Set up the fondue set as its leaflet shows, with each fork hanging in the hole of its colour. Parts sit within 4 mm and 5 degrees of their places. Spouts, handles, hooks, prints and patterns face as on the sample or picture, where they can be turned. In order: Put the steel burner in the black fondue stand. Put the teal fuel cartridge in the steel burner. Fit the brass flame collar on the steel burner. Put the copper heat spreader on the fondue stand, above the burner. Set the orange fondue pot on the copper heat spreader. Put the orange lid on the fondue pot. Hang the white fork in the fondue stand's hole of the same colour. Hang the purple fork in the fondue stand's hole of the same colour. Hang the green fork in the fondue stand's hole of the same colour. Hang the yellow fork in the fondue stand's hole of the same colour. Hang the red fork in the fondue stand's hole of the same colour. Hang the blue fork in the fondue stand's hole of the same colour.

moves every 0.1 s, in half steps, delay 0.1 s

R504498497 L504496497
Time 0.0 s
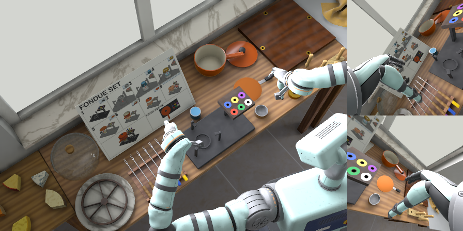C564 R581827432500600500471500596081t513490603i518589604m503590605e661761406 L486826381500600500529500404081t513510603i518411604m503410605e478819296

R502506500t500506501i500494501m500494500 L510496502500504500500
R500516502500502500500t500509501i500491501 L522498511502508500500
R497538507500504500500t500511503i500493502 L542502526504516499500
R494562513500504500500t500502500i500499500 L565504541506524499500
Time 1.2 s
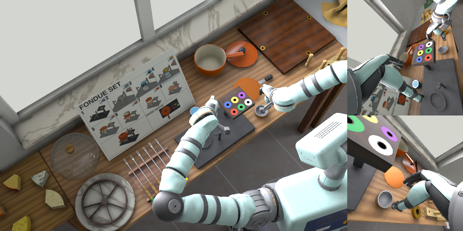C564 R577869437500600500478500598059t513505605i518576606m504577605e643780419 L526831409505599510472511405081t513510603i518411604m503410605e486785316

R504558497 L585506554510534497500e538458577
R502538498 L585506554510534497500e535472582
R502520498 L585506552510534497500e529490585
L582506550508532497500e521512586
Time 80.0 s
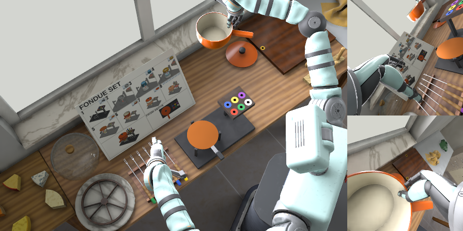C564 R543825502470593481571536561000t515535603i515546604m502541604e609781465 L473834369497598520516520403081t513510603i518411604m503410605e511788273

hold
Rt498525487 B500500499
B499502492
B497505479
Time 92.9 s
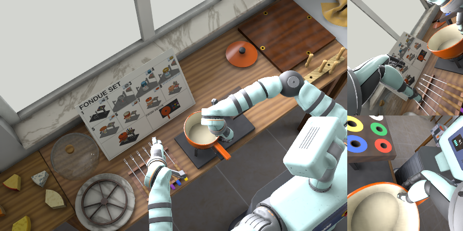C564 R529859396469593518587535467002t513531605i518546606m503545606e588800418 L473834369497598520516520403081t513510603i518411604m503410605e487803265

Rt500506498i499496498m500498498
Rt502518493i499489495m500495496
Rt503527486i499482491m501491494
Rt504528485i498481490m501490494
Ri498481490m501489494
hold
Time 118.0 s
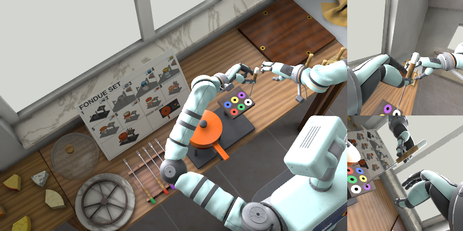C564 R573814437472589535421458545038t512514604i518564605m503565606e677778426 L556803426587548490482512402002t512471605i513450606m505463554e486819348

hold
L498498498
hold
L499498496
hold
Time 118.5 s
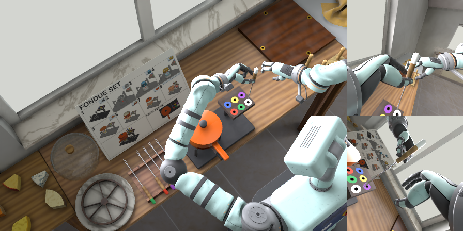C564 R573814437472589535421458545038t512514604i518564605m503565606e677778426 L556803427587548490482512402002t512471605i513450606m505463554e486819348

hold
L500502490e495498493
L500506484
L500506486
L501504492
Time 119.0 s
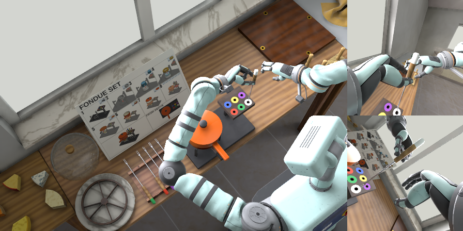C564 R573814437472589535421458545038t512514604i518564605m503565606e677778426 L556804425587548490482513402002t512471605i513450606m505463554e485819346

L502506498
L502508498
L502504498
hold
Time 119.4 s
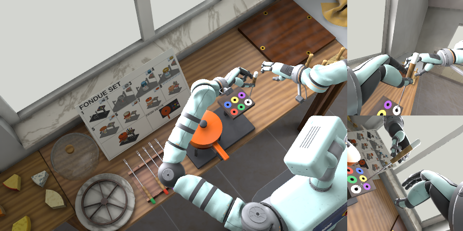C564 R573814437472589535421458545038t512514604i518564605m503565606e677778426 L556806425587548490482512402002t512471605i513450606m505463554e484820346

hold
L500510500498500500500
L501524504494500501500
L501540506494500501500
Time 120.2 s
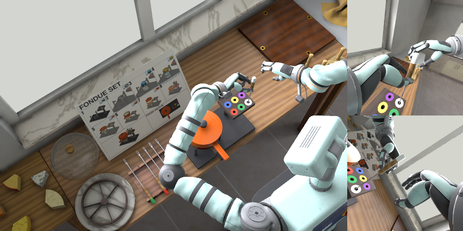C564 R573814437472589535421458545038t512514604i518564605m503565606e677778426 L556822426587547488482508402002t512471605i513450606m505463554e485830345

L499572496
L502564498
L502552498
L500536498
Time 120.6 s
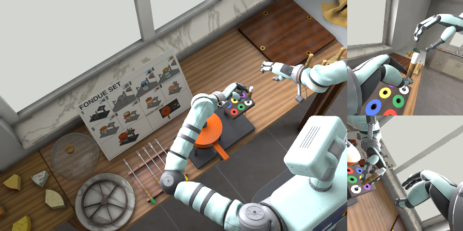C564 R573814437472589535421458545038t512514604i518564605m503565606e677778426 L556837426587547488482509402002t512471605i513450606m505463554e485840343

L500520498
L500508498
hold
L502498498
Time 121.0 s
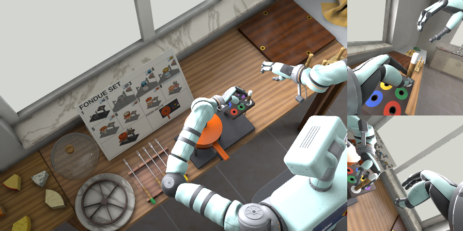C564 R573814437472589535421458545038t512514604i518564605m503565606e677778426 L556842426587547488482508402002t512471605i513450606m505463554e486842343

hold
Lt501494498i501506498
Lt500498499i500502499
Lt500501500i500499500
Lt500501500i500499500
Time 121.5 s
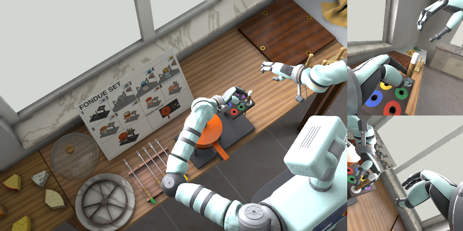C564 R573814437472589535421458545038t512514604i518564605m503565606e677778426 L556842426587548488482508402004t512472605i513449606m505463554e486842343

Lt500502500i500498500
Lt500502500i499498500
Lt500505500i499495500m500500501
Lt501503500i500497500m500499503
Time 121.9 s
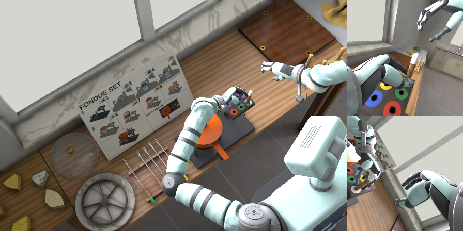C564 R573814437472589535421458545038t512514604i518564605m503565606e677778426 L556842426587548488482508402008t512475605i512446606m505463555e486842343

Lm500500504
hold
Li500501499m500499503
Lm500500502
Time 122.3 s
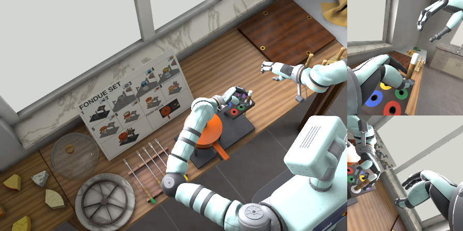C564 R573814437472589535421458545038t512514604i518564605m503565606e677778426 L556842426587548488482508402011t513477605i513444606m505463559e486842343

Lm500500502
hold
Lm500500502
L499496496
L495494497
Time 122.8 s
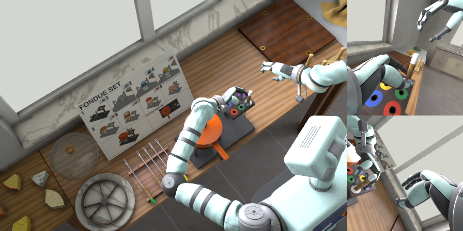C564 R573814437472589535421458545038t512514604i518564605m503565606e677778426 L556842426587548488482508402010t513477605i513445605m505463561e486842343

L484488500500502502500m500501501
L470480501503502506500
L445468494508502511500
L423462483511504517500
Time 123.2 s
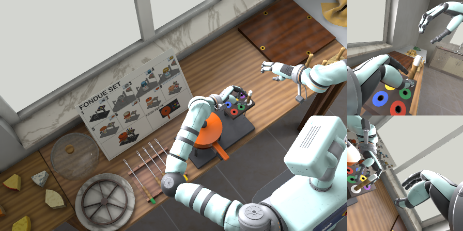C564 R573814437472589535421458545038t512514604i518564605m503565606e677778426 L551839426585550488481509402010t513477605i513445605m505464562e484839341

L417468458513502522500
L417476436514500528500e461464431
L420482427515500530500
L422482427515502530500
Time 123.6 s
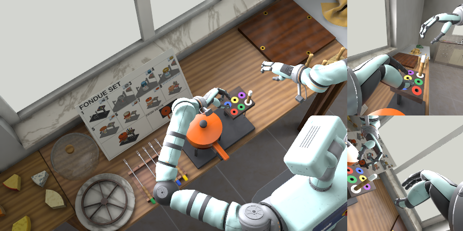C564 R573814437472589535421458545038t512514604i518564605m503565606e677778426 L532834416574566494478515404010t513477605i513445605m505464562e476832327

L422482427515502532500
L420484427515500532500
L420484427515500532500
L422482427513502532500
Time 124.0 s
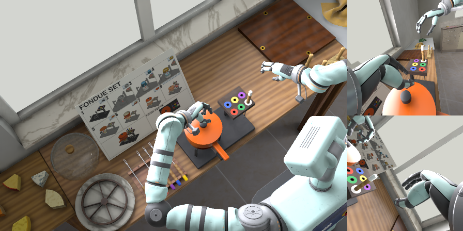C564 R573814437472589535421458545038t512514604i518564605m503565606e677778426 L514831401556583503474521406010t513477605i513445605m505464562e473826308

L422484427513502530500
L422486427515502530500
L424492429515502532500
L427500430515504534500e518472418
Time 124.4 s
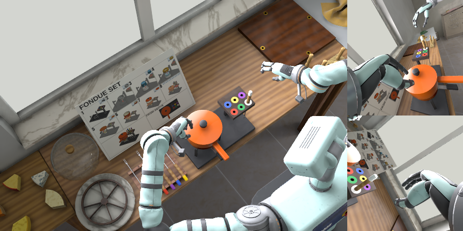C564 R573814437472589535421458545038t512514604i518564605m503565606e677778426 L495829385535593512468524409010t513477605i513445605m505464562e474820289

L434514435517508532500e519476426
L443526444517512532500e518500443
L452540453515516530500e512532460
L462554461514520528500
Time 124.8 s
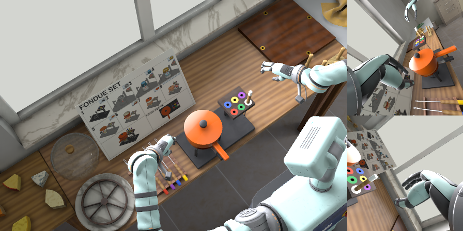C564 R573814437472589535421458545038t512514604i518564605m503565606e677778426 L481833372513596523455526415010t513477605i513445605m505464562e479820275

L473568472514522528500
L483576478512524526500
L492582485510526525500
L498586490510528523500
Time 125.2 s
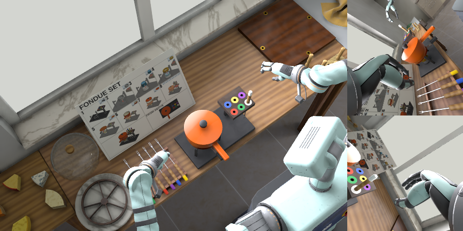C564 R573814437472589535421458545038t512514604i518564605m503565606e677778426 L474849366498595532436524427010t513477605i513445605m505464562e481835271

L501586492512528523500
L501586494512526523500
L501588494510524523500
L501584494509520521500
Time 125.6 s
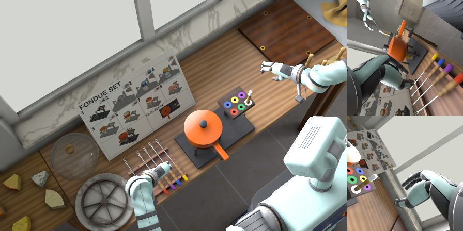C564 R573814437472589535421458545038t512514604i518564605m503565606e677778426 L474869365490590542419517444010t513477605i513445605m505464562e485851271

L501564496509512517500
L504542497508506511500
L504520499
L502504500500500502500
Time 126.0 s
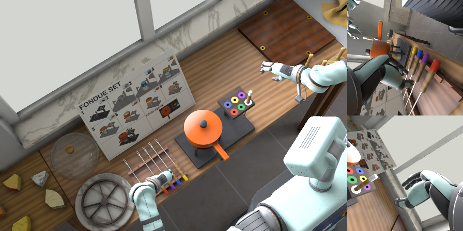C564 R573814437472589535421458545038t512514604i518564605m503565606e677778426 L473882365484586548413511452010t513477605i513445605m505464562e489859271

hold
hold
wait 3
L504496499
hold
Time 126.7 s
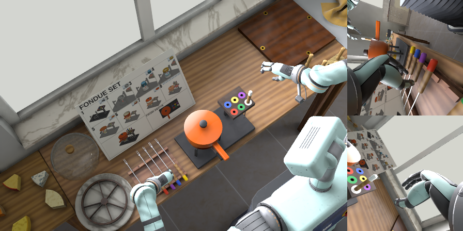C564 R573814437472589535421458545038t512514604i518564605m503565606e677778426 L473883365484586548413510452010t513477605i513445605m505464562e489859271

hold
hold
L504508499
L504520499
L502524500
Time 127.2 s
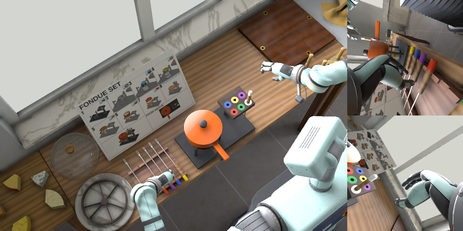C564 R573814437472589535421458545038t512514604i518564605m503565606e677778426 L474884365484586548413510452010t513477605i513445605m505464562e490861271

L502520500
L502510500
L502502498
hold
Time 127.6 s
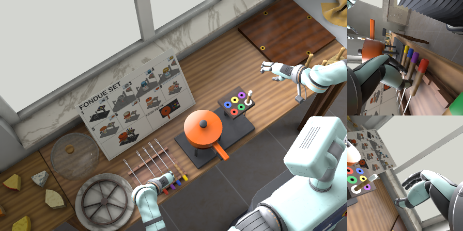C564 R573814437472589535421458545038t512514604i518564605m503565606e677778426 L474888365484586548413510452009t512476605i513445605m505464562e491863271

hold
Lt501497500i500502500
Lt501494500i500504500
hold
Lt500495500i500504500
Lt500498499i500501500
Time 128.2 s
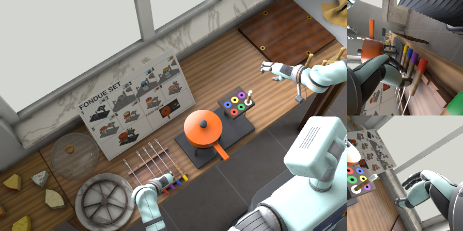C564 R573814437472589535421458545038t512514604i518564605m503565606e677778426 L474889365484586548413510452003t513472605i513447605m505464562e491863271

Lt500494498i501505498m500500499
Li501506498m500500497
Lt500493498i501507498
Lm500500497
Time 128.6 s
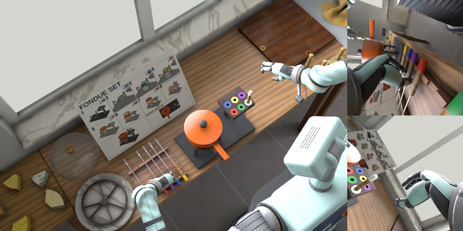C564 R573814437472589535421458545038t512514604i518564605m503565606e677778426 L474889365484586548413510452002t513471604i513448605m505464560e491863271

Lm500500497
hold
L502494500
L502480500498500498500m500500498
L502462500495498495500
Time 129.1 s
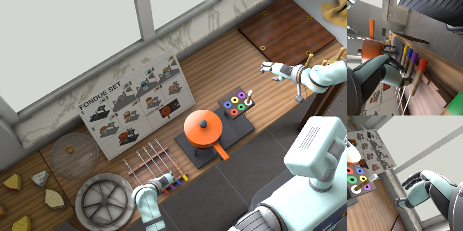C564 R573814437472589535421458545038t512514604i518564605m503565606e677778426 L474888365484586548413511452002t513471605i513449605m506464557e490861271

L504438501495494491500
L507416505492492487500m500499498
L512402510491488483500
L514398514491484483500
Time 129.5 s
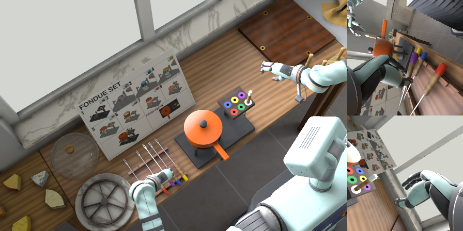C564 R573814437472589535421458545038t512514604i518564605m503565606e677778426 L475873366489590542417515447002t513471605i513449605m506463555e484850272

L517396516493482483500
L517396516493480483500
L519396515493480483500
L519396517493482483500
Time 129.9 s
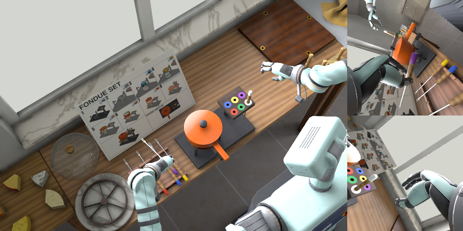C564 R573814437472589535421458545038t512514604i518564605m503565606e677778426 L478851370495593535428521434003t513471605i513449605m506463554e479834274

L519396517491482481500
L521398519491482481500
L526400522491482479500
L531404528490482477500
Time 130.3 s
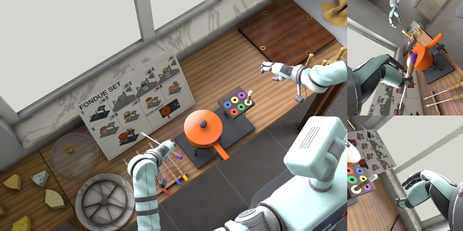C564 R573814437473589535421458545038t512514604i518564605m503565606e677778426 L482828374505596528441526423003t513471605i513449605m506463554e477819280

L540410536490482475500
L547418543488484474500
L554428548486488472500
L561438553486488472500
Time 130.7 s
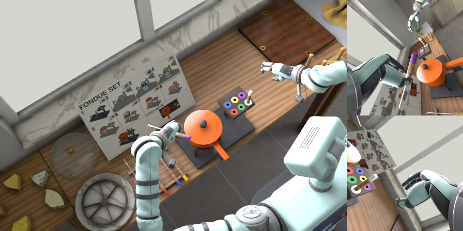C564 R573814437473589535421458545038t512514604i518564605m503565606e677778426 L491810382521596520457527414003t512471605i513449605m506463554e474813296

L565450557485490470500
L570462558487492470500
L572474560487494470500
L572482562485496468500t502493498
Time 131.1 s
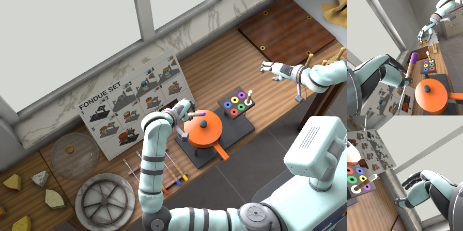C564 R573814437473589535421458545038t512514604i518564605m503565606e677778426 L506801396541591511469525408002t512471605i513449605m506463554e474809313

L572490564485498468500
L577498565487498468500
L577504565487498468500
L577508565487500468500
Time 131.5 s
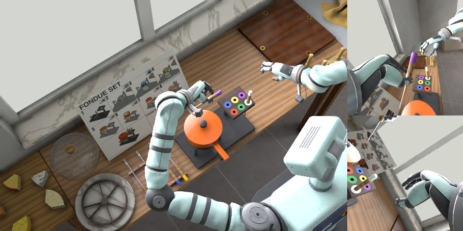C564 R573814437472589535421458545038t512514604i518564605m503565606e677778426 L523799410562579501476520405002t513471605i513449605m506463554e478811330

L577510567487500468500
L577510565487500468500
L574510564489500467500
L570508558489498469500
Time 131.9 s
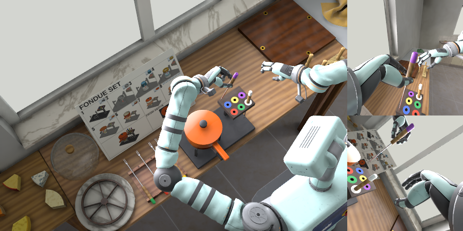C564 R573814437472589535421458545038t512514604i518564605m503565606e677778426 L540801425579561492479514403002t513471605i513449605m506463554e485815346

L553506543492498477500
L534504527496498486500
L516500512499498492500
hold
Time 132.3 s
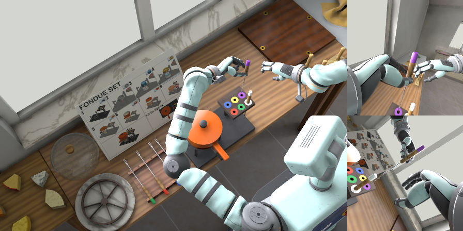C564 R573814437472589535421458545038t512514604i518564605m503565606e677778426 L551803435587549489482511402002t513471605i513449605m506463554e490818353

hold
hold
hold
L497498496
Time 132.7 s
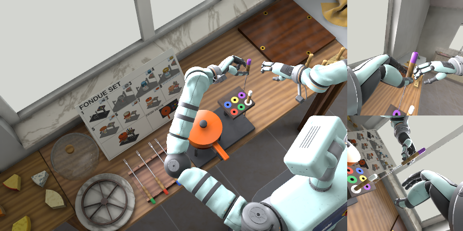C564 R573814437472589535421458545038t512514604i518564605m503565606e677778426 L551803435587548490482512402002t513471605i513449605m506463554e490818353

L497498494
hold
hold
hold
L497502496
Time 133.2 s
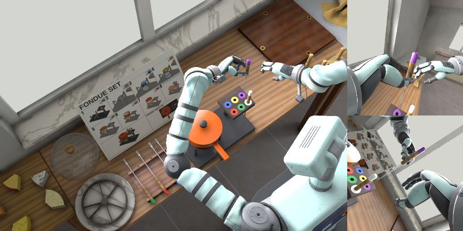C564 R573814437472589535421458545038t512514604i518564605m503565606e677778426 L550803434587548490482512402002t513471605i513449605m506463554e489819353

L495506495
L497508494e497502496
L499508494t500493498
L501508496
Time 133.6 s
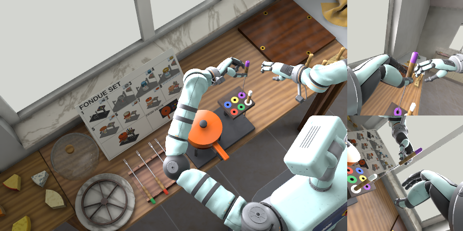C564 R573814437472589535421458545038t512514604i518564605m503565606e677778426 L550805434587548490482512402002t513471605i513449605m506463554e488819351

L502510498
hold
hold
L500494498
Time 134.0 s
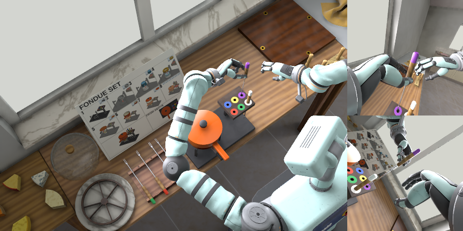C564 R573814437472589535421458545038t512514604i518564605m503565606e677778426 L550806434587548490482512402002t513471605i513449605m506463554e488820351

L500488498
L504486497498500500500
L506488497494500503500
L504492497
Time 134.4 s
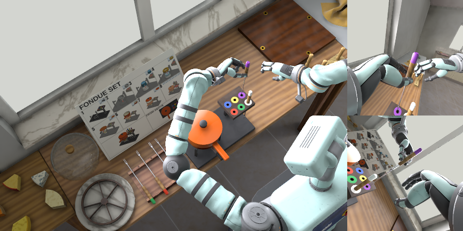C564 R573814437472589535421458545038t512514604i518564605m503565606e677778426 L550805434587549489482510402002t513471604i513449605m506463554e489818352

hold
L501496496
hold
hold
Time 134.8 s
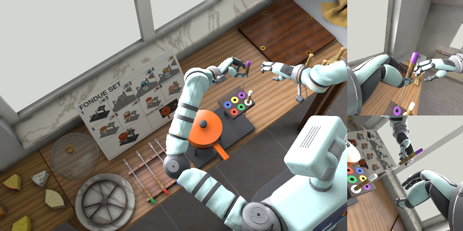C564 R573814437472589535421458545038t512514604i518564605m503565606e677778426 L550804434587549489482509402002t513471604i513449605m506463554e489818352

L502498498
L502502498
L502506498
L501508496
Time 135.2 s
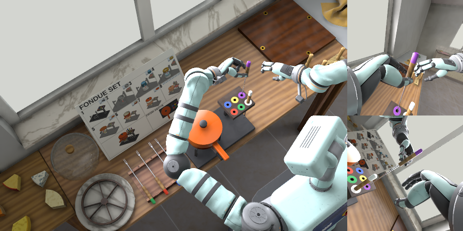C564 R573814437472589535421458545038t512514604i518564605m503565606e677778426 L551805434587549489482509402002t513471604i513449605m506463554e489818352

L499504496
hold
hold
hold
L502510498
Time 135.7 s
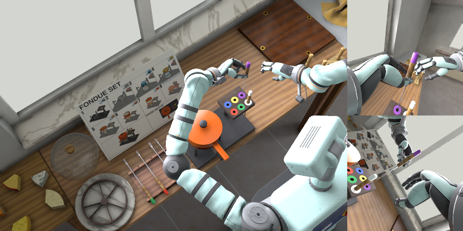C564 R573814437472589535421458545038t512514604i518564605m503565606e677778426 L550806434587549489482509402002t513471604i513449605m506463554e489819352

L502526498
L501542496
L499556496
L500566498
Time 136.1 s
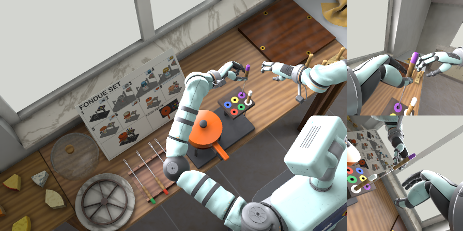C564 R573814437472589535421458545038t512514604i518564605m503565606e677778426 L551814434587549489482509402002t513471604i513449605m506463554e488825351

L500572498
L499572496
L501570496
L502564498
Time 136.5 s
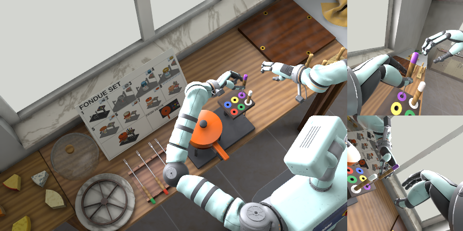C564 R573814437472589535421458545038t512514604i518564605m503565606e677778426 L550831434587549489482509402002t513471604i513449605m506463554e488836349

L502554498e503530495
L500538498
L500520498
L500508498
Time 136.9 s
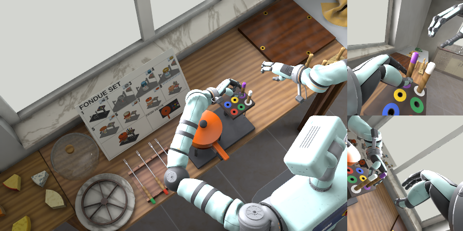C564 R573814437472589535421458545038t512514604i518564605m503565606e677778426 L551842434587549489482509402002t513471604i513449605m506463554e488841347

hold
hold
hold
Lt500497499i500503499
Lt499500500i500501500
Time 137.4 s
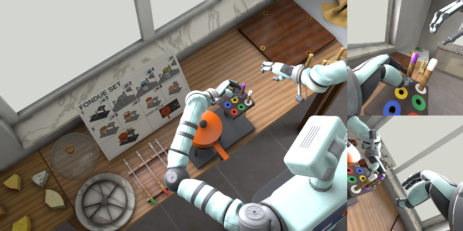C564 R573814437472589535421458545038t512514604i518564605m503565606e677778426 L551842434587549489482509402003t513471605i513448605m506463554e488841347

Lt500501500i500499500
Lt500501500i500498500
Lt501502500i500498500
Lt501502500i500498500
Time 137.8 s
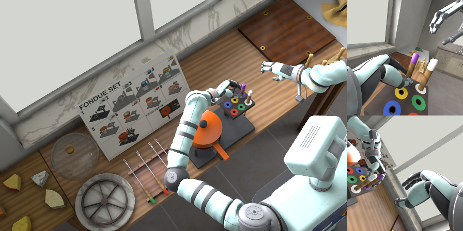C564 R573814437472589535421458545038t512514604i518564605m503565606e677778426 L551842434587549489482509402006t513473605i513446605m506463554e488841347

Lt500504500m500500501
Lm500501504
Lm500500504
Lm500499504
